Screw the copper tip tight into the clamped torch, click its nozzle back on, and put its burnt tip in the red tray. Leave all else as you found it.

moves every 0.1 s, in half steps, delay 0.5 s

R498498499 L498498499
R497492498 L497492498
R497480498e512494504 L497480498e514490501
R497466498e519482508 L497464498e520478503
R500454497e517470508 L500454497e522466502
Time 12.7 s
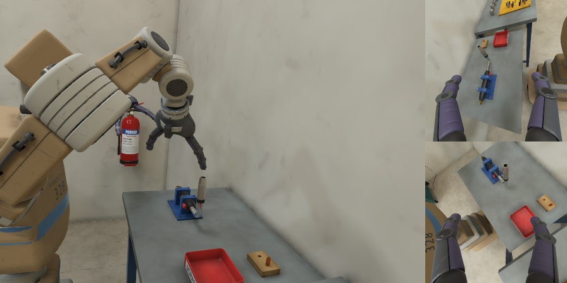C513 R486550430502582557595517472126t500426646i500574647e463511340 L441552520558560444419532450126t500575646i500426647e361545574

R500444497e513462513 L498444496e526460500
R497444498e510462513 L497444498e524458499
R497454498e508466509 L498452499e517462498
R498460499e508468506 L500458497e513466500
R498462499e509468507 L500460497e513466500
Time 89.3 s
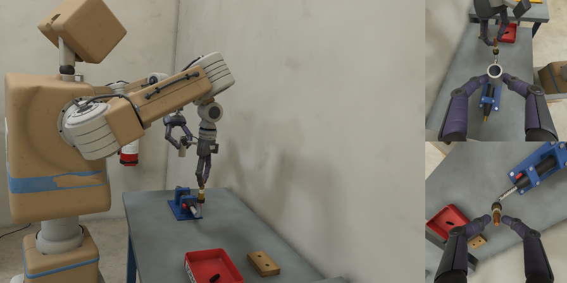C513 R505586485500600500526500597019t500482646i500518646e502499432 L483566521537571439414500449019t500517645i500482645e406530574

R498498499500390500500
R500496497500392500500
R498498496500394500500e495496503
R498498496500392500500e502506504
R498498496500392500500
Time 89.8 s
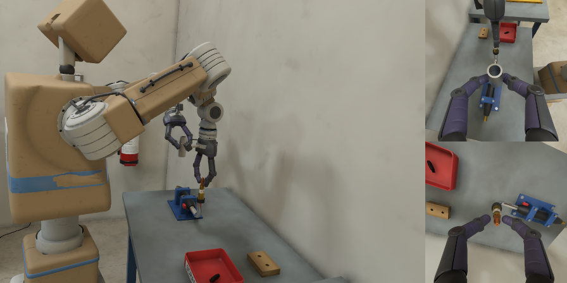C513 R505586485500600500433500574020t500482646i500518647e499495432 L483566521537571439414500449019t500517645i500482645e406530574

R500498497500392500500e498502503
R498498499500392500500e503508502
R500498497500390500500
R498496496500392500500e500502503
R497496498502392501500e506506502
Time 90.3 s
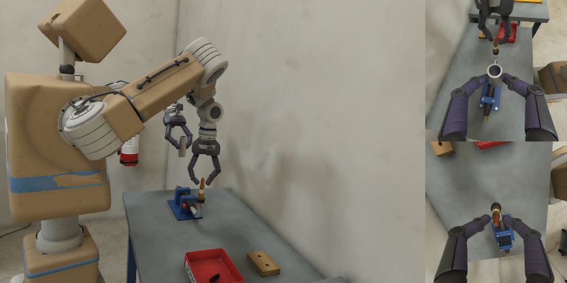C513 R505586485500600500402500480020t500482646i500518647e497492433 L483567521537571439414500448019t500517645i500482645e406530574

R498498499502390501500
R500498497500390500500e499504504
R498498496501390498500e503508502
R498498496500392500500
R498498496500390500500e499502504
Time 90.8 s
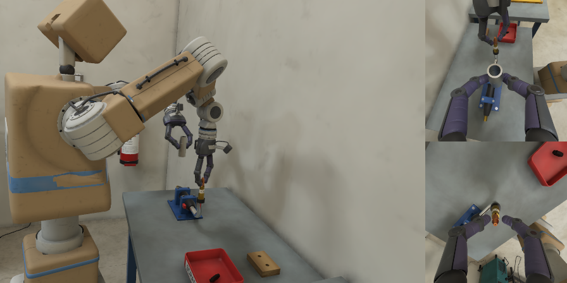C513 R505586485500600500465500406020t500482646i500518647e496492433 L483566521537571439414500448019t500517645i500482645e406530574

R500498497500392500500t500505500i500495500e506510502
R500498497500392500500
R498498499500394500500t500505500i500495500
R498496496500420500500t500499500i500495500
R498496496502450501500t500499500i500495500
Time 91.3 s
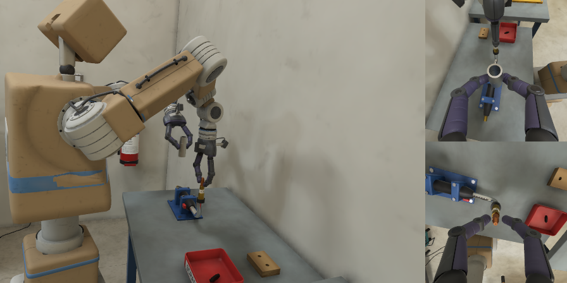C513 R505586485500600500570500429020t500482646i500518647e496491433 L483566521537571439414500448019t500517645i500482645e406530574

R500498497502472501500t500504499i500494498
R500498497500486500500t500513495i500483492
R497498498500498500500t500520491i500473485
R498496499500512500500t500521490i500471483
R498496499500550500500i500470483
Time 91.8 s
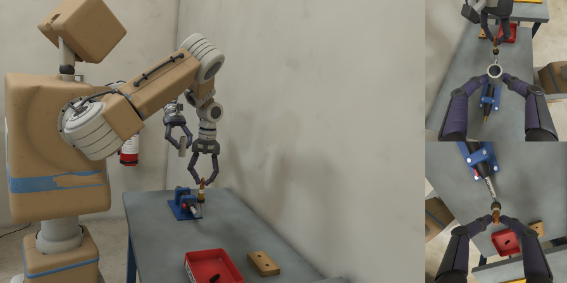C513 R505586485500600500600500497011t500485646i500513647e494490433 L483566521537571439414500448019t500517645i500482645e406530574

R498496499501588498500t500520490
R500496497501604498500
R500496497500608500500
R500496497500604500500
R500496497500606500500
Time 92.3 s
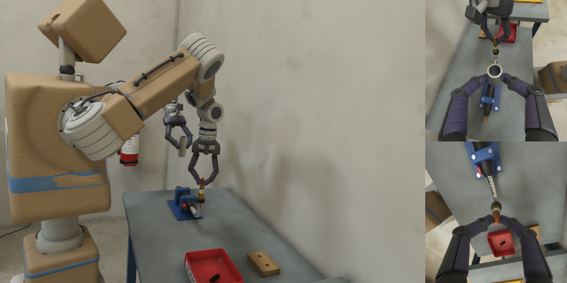C513 R505586485500600500600500498006t500489645i500511646e494490433 L483566521537571439414500448019t500517645i500482645e406530574

R500496497500606500500
R501496496500606500500
R501496496500606500500
R501496496498604499500
R501496496498606499500e502510507
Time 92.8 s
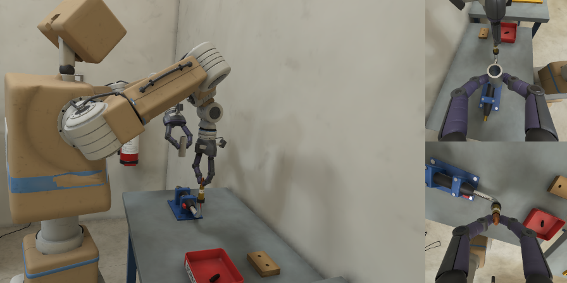C513 R505586485500600500555500417006t500489646i500511646e498494432 L483566521537571439414500448019t500517645i500482645e406530574

R501496496500608500500e500504503
R501496493500606500500e498498503
R501496493500606500500e498500503
R501498493498608499500e496500505
R501496493498606499500
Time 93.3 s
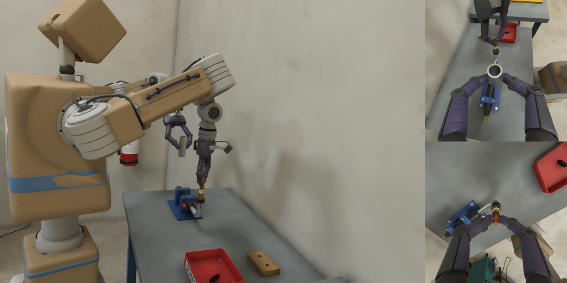C513 R505586485500600500460500408006t500489646i500511646e502500432 L483566521537571439414500448019t500517645i500482645e406530574

R501496493500606500500e499502504
R499498492500608500500e498498503
R498496493500608500500e496500505
R498496493500604500500e496500505
R498496493499606502500
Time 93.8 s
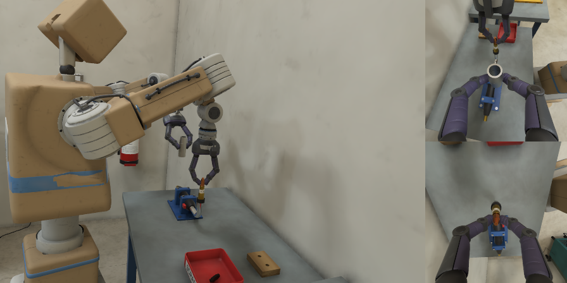C513 R505586485500600500401500484006t500489646i500511646e502500432 L483567521537571439414500448019t500517645i500482645e406530574

R498496493499606502500e498502506
R497498495500608500500e498498503
R497496495500606500500e498500503
R497496495500606500500e498500503
R497496495500598500500e496500505
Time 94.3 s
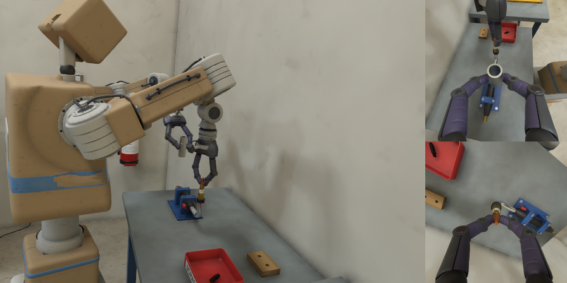C513 R505586485500600500433500574006t500489645i500511646e502500432 L483567521537571439414500448019t500517645i500482645e406530574

R495496496500562500500
hold
hold
hold
R497496498500502500500t500510496i500484493
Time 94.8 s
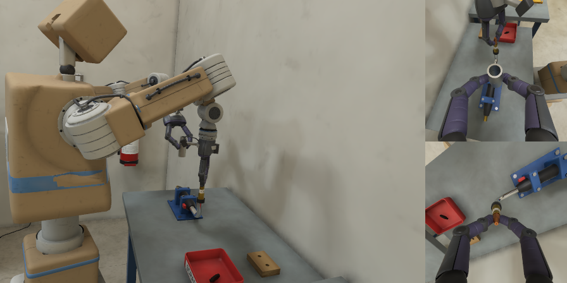C513 R505586485500600500527500596006t500489645i500511646e502500432 L483566521537571439414500448019t500517645i500482645e406530574

R497496498500506500500t500499500i500499500
R497496498500502500500t500498500i500502500
R497498498500492500500t500496500i500504500
R498498496500478500500t500495499i500505499
R498498496500464500500t500495500i500505499
R500498497500434500500t500497500i500503500
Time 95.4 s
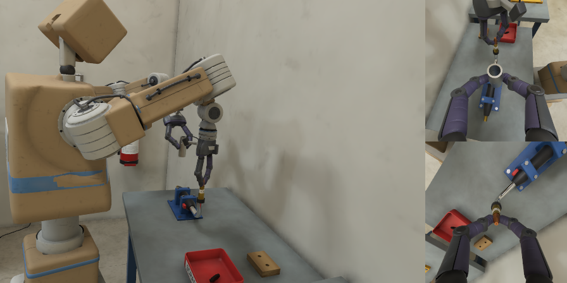C513 R505586485500600500545500589006t500489646i500511647e502500432 L483566521537571439414500448019t500517645i500482645e406530574

R500498497500406500500
R498498496500394500500e485480503
R498498496500392500500
R500496497500390500500
R498496499500392500500
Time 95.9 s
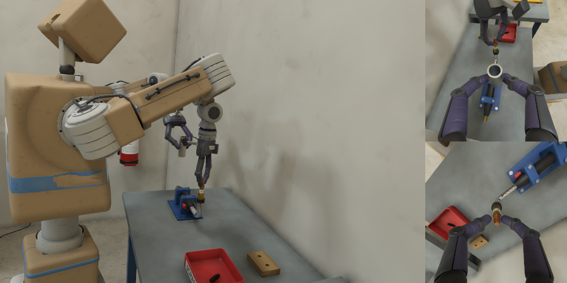C513 R505586485500600500532500595018t500483645i500517646e502500432 L483566521537571439414500448019t500517645i500482645e406530574

R498498499500390500500e482482506
R500498497500392500500e489490504
R498496496500392500500e500502503
R498498496500392500500
R498498496500390500500e499502504
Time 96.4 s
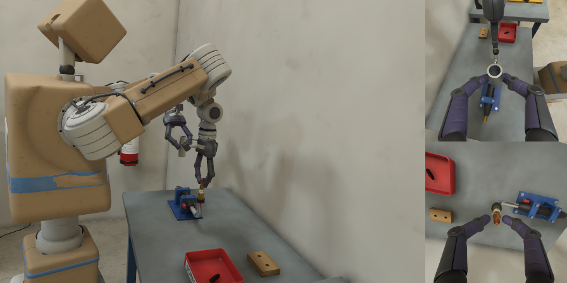C513 R505586485500600500441500581020t500482646i500518647e499495432 L483566521537571439414500449019t500517645i500482645e406530574

R497498498500392500500e502506504
R498498499500390500500
R500498497500392500500e499504504
R498496496500390500500e504508501
R500498497500392500500
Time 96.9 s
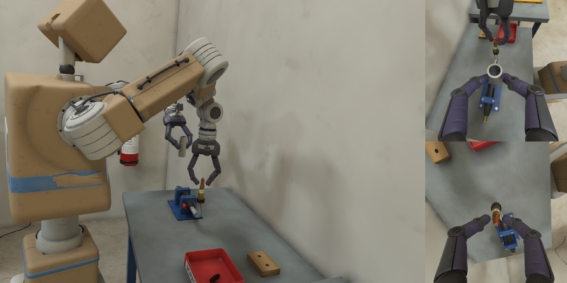C513 R505586485500600500400500490020t500482646i500518647e496492433 L483566521537571439414500449019t500517645i500482645e406530574

R500498497500392500500e499502504
R498496496500392500500e506508502
R498498496500392500500
R500498497500390500500e499504504
R498496499500392500500e503508502
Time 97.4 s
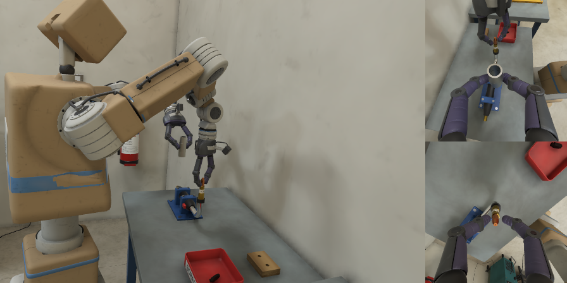C513 R505586485500600500456500410020t500482646i500518647e497492433 L483567521537571439414500448019t500517645i500482645e406530574

R500498497500390500500t500504500i500495500
R498498496500390500500e499502504
R497498498500394500500t500504500i500495500
R500498497502420501500t500504500i500495500
R500498497500450500500t500504500i500495500
